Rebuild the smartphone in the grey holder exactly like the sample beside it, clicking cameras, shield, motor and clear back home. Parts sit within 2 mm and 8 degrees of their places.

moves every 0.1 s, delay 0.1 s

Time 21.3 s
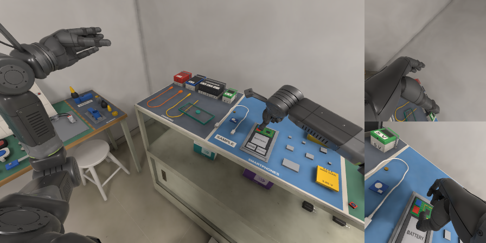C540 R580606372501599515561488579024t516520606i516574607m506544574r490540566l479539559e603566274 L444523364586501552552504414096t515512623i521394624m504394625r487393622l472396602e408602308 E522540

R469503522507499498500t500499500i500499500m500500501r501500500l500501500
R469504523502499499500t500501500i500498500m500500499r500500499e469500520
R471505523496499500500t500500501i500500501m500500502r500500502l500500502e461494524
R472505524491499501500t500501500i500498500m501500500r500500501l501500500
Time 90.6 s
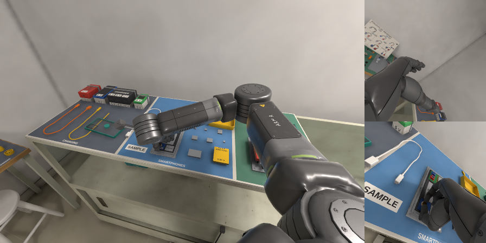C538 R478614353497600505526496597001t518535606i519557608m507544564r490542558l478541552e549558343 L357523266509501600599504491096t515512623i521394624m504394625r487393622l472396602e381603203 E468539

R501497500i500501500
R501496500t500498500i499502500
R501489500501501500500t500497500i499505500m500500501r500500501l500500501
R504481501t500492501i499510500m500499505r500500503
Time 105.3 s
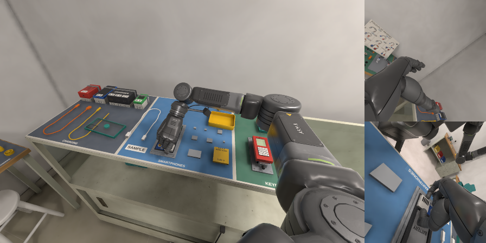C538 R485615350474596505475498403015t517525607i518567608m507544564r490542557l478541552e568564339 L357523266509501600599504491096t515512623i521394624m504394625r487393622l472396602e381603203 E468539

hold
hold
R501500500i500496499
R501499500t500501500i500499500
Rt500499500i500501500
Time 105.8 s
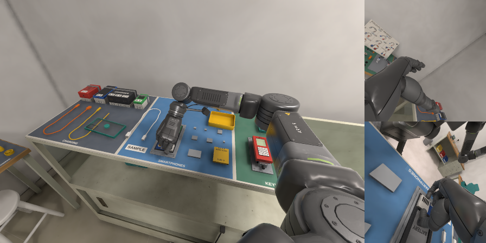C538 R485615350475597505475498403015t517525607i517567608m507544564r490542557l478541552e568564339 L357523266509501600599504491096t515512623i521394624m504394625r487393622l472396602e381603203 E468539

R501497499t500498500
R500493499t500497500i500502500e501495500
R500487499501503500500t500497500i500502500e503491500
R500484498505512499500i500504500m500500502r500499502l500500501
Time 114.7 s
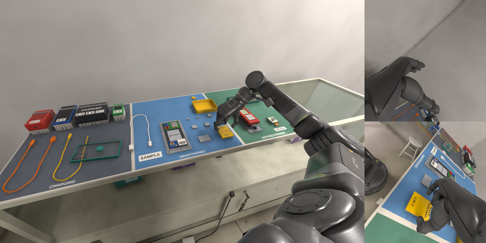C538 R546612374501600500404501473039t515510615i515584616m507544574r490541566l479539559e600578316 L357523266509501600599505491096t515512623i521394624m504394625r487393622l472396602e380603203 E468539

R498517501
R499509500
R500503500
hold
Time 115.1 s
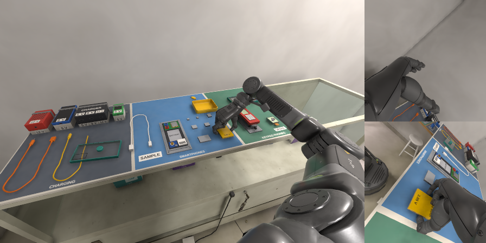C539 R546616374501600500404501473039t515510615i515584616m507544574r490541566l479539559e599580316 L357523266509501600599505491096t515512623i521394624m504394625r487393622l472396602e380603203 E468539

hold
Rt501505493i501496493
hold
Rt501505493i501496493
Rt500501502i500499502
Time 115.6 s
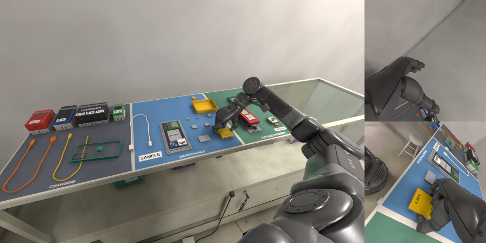C539 R546616374501600500404501473034t516513610i515581610m507544574r490541566l479539559e599580316 L357523266509501600599505491096t515512623i521394624m504394625r487393622l472396602e380603203 E468539

Rt499502503i500496503m500500498r500500498l500500498
Ri500495503m500500497r500500497
Rt500505499i501494498m500500497l501500497
Rm500500497r500500497
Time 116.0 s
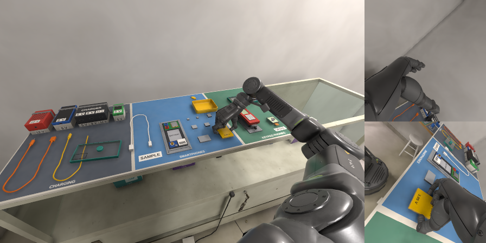C538 R546616374501600500404501473034t515513612i515580613m507544571r490541564l479539558e599580316 L357523266509501600599505491096t515512623i521394624m504394625r487393622l472396602e380603203 E468539

Rm500500497r500500497l501501498
Ri500496499m500500497l500500498
Rm500500497r500500497l500500498
R499498499m500500497l500500498
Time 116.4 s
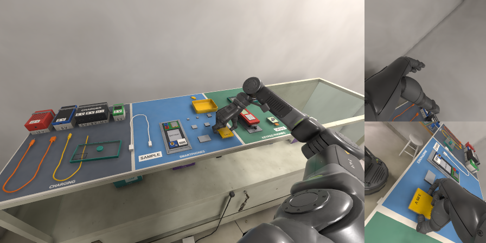C539 R546616374501600500404501473033t515513611i515580611m507544568r490540561l479540555e599580316 L357523266509501600599505491096t515512623i521394624m504394625r487393622l472396602e380603203 E468539

R497492499501500500500
R492485499503500500500m500501498r500501498l500501498
R480484497506500501500
R466487495509500502500
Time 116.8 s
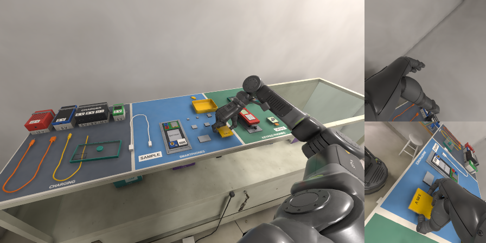C539 R542611374501600504404502474034t515513611i515580611m507545565r490541558l478540553e599579316 L357523266509501600599505491096t515512623i521394624m504394625r487393622l472396602e380603203 E468539

R452490493511500503500
R443490492512500504500
R438491492509500504500
R436492494505500504500
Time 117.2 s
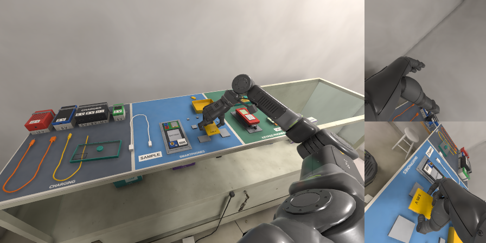C538 R521608372497598519404502474034t515513611i515580611m507545565r490541558l478541552e594584320 L357523266509501600599505491096t515512623i521394624m504394625r487393622l472396602e380603203 E468539

R436494495499500503500
R442496496493500501500
R451500497489500498500
R462504498488500496500
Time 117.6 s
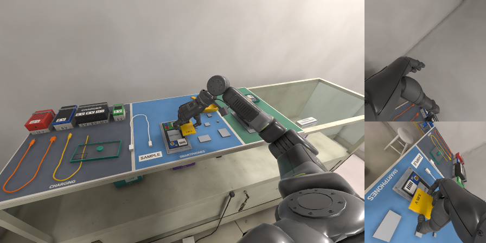C539 R497607370496599511403499474034t515513611i515580611m507545565r490541558l478541552e575589329 L357523266509501600599504491096t515512623i521394624m504394625r487393622l472396602e381603203 E468539

R477509499490500496500
R490512500493500497500
R499510500
R502505499
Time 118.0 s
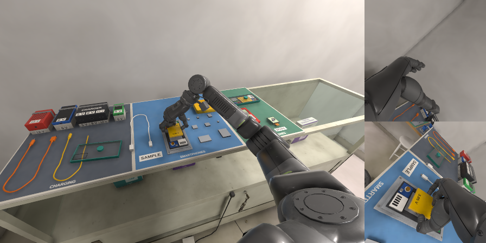C539 R491611370501600500403501474034t515513611i515580611m507545565r490541558l478541552e566590332 L357524266509501600599504491096t515512623i521394624m504394625r487393622l472396602e381603203 E468539

R502502499
R501501499
hold
hold
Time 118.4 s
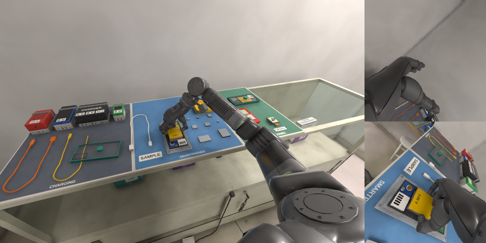C539 R491612369500600500403501474034t515513611i515580611m507545565r490541558l478541552e567591332 L357523266509501600599504491096t515512623i521394624m504394625r487393622l472396602e381603203 E468539

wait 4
R502499499
hold
hold
hold
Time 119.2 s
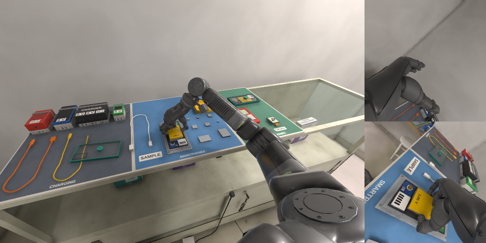C539 R491612369500600500403500474034t515513611i515580611m507545565r490541558l478541552e567591332 L357523266509501600599504491096t515512623i521394624m504394625r487393622l472396602e381603203 E468539

R501500500506500499500
R501501500510500498500
R501502499508500498500
R501503498
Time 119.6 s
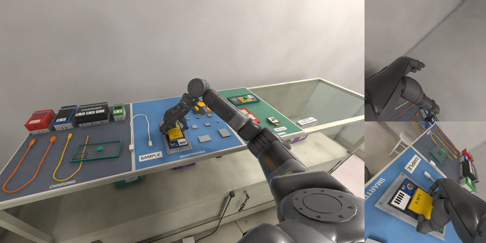C539 R491613370502600509404504474034t515513611i515580611m507545565r490541558l478541552e569591331 L357523266509501600599504491096t515512623i521394624m504394625r487393622l472396602e381603203 E468539

R500502497501500500500
R499501497
R500501498499500502500
R501501499498500504500
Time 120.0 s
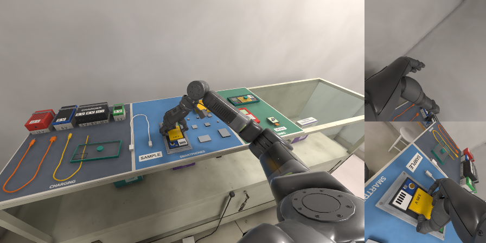C539 R491614369501599510403504474034t515513611i515580611m507545565r490541558l478541552e569592330 L357523266509501600599504491096t515512623i521394624m504394625r487393622l472396602e381603203 E468539

R502501500498500504500
hold
hold
R500500500t500503500i500497500r500501500
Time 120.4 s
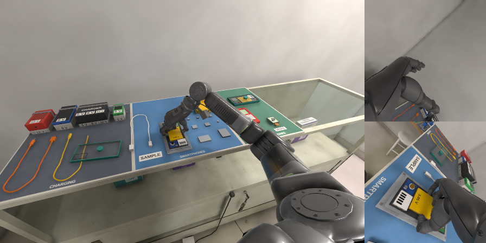C538 R491614369498600508403500474034t515513611i515580611m507545565r490541558l478541552e570593330 L357523266509501600599504491096t515512623i521394624m504394625r487393622l472396602e381603203 E468539

Rt500501500i500499500
Rt500499501i500500501r500499500
Rt500499502i500502502r500499500
Rt500499503i500503504
Rt500499504i500503505
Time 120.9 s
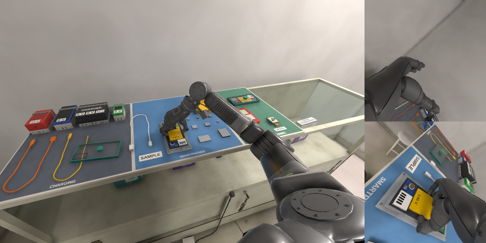C538 R491614369498600509403500474036t515512612i515581613m507545565r490541558l478541552e570592330 L357523266509501600599504491096t515512623i521394624m504394625r487393622l472396602e381603203 E468539

hold
R501503500t499498503i500504503
R501503500t499497503i500504503
R501499500i500505502
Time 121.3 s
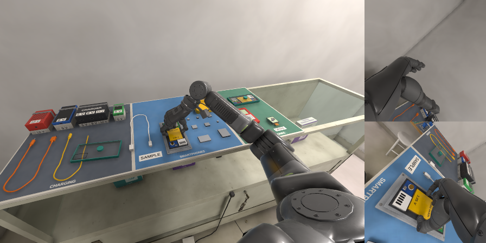C538 R491613369497600509403500474036t514512616i515582616m507545565r490541558l478541552e570592330 L357523266509500600599505491096t515512623i521394624m504394625r487393622l472396602e381603203 E468539

R501494500
R500491500t500497500
R500489500t501500499i500501500m500499502r500500502l500500502
Rt501501498i500499499m500499505l501498503
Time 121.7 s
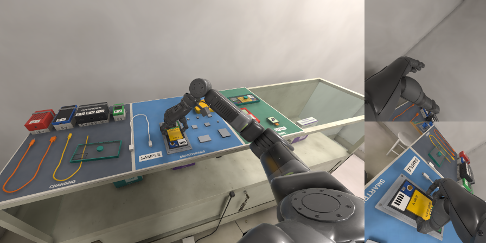C539 R491610369498600508403500474041t514508617i515586618m507545565r490541558l478541552e570591330 L357523266509501600599504491096t515512623i521394624m504394625r487393622l472396602e381603203 E468539

R501496499m500499507r500501504l500499505
Rt500500499m500500506r500500504
Rm500500505r500500504l500500503
hold
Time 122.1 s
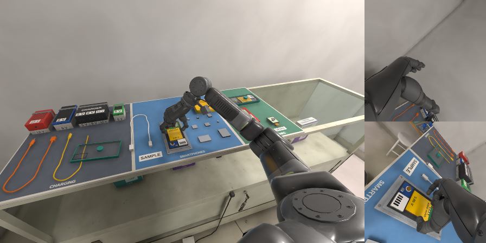C539 R491609369498600509403500474039t515509615i515584617m507544573r490541563l478539558e569591331 L357523266509501600599504491096t515512623i521394624m504394625r487393622l472396602e381603203 E468539

R500495500t501506492i501494492r500499503l501500502
R498488499501499500500t501511491i501489491
R489485496503498502500t501511492i501489492
R475489491505498504500t500501500i499500500
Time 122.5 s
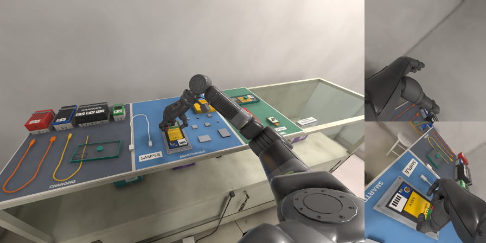C539 R489606369497599510404500473025t516519607i516575608m507544574r490540566l479539559e568590332 L357523266509501600599504491096t515512623i521394624m504394625r487393622l472396602e381603203 E468539

R461494487507497506500t501504498i501496498m500500497r500500497l500500498
R453497485509496508500t501503499i500498499m499500500r499500500l500500501
R449498484509495509500t501501498i501496498l500500501
R449499484507495509500t500499500m500500502r500500502
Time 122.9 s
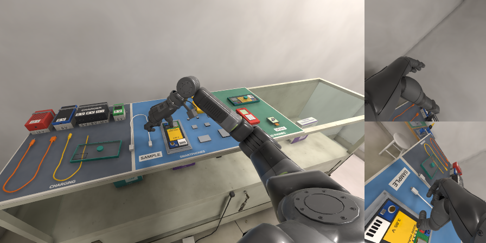C538 R468604363485596522406493466021t517521606i517572607m506544574r490540566l479539560e559593333 L357524266509501600599504491096t515512623i521394624m504394625r487393622l472396602e381603203 E468539

R448499484505495508500
R448499484503495506500t500502499i500497499m500500498r500501498l500500498
R447499484501495504500t500501500i500500501m500500501r500501500l500499500
R447499485500495501500t500502500i500498500m500500499r500500499l500500499
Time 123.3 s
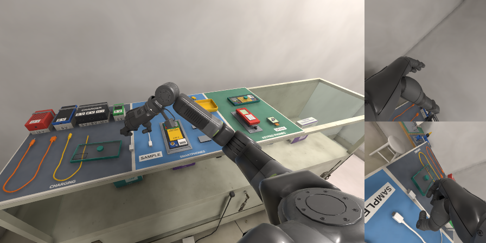C538 R448604358477594524409488460020t517522606i517570607m506544573r490541565l479539559e543596333 L357524266509501600599504491096t515512623i521394624m504394625r487393622l472396602e381603203 E468539

R448500486500495499500i500502501m500500501r500500501l500500501
R449500485500496497500
R453501486501496496500r500500501
R460501488503496496500
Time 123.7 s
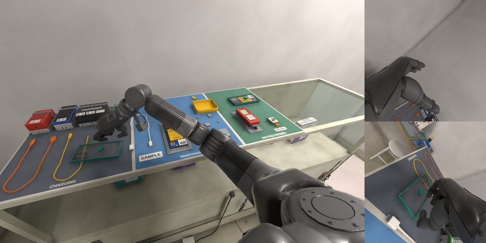C539 R427605352480595522411492455020t516523606i517572608m506544574r490541566l478539560e523591332 L357524266509501600599504491096t515512623i521394624m504394625r487393622l472396602e381603203 E468539

R472503491504497496500
R483506494503498498500
R493507497502499499500
R498506499
